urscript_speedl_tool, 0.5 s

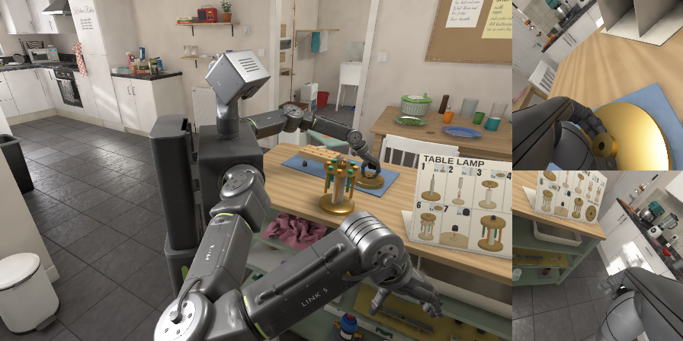R 252 453 343, 0 100 0, 99 0 16, 81, tips 13 -10 103, 18 89 104, 3 90 105, -11 90 102, -24 88 86. L 511 613 1142, 0 100 0, -97 0 26, 26, tips 13 -17 104, 20 -56 105, 6 -56 105, -8 -34 55, -18 -33 50. Base. Camera 1476, 0 45 89, 100 1 0

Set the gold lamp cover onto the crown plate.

speedl(in_tool([0.000, 0.000, 0.000, 0.00, 0.00, 0.00]), a=5) # right
rq_move(0) # right
set_thumb([0.000, 0.000, 0.000]) # right
set_index([0.000, 0.000, 0.000]) # right
set_middle([0.000, 0.000, 0.000]) # right
set_ring([0.000, 0.000, 0.000]) # right
set_little([0.000, 0.000, 0.000]) # right
speedl(in_tool([0.023, 0.016, -0.147, -0.01, 0.00, 0.13]), a=5) # left
rq_move(228) # left
set_thumb([0.003, -0.027, -0.014]) # left
set_index([-0.002, 0.020, -0.008]) # left
set_middle([0.000, 0.019, -0.009]) # left
set_ring([0.000, 0.000, -0.006]) # left
set_little([0.002, -0.002, -0.005]) # left
set_base([0.000, 0.000, 0.000])
